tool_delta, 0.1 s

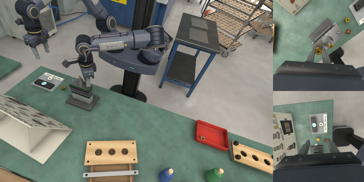R -424 544 708, 0 100 0, 31 0 95, 60. L -166 602 588, 0 100 0, -42 0 91, 24. Base. Camera 1576, 11 73 68, 99 -16 0

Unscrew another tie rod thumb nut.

R500500500 L500500500500500447476 B500500500
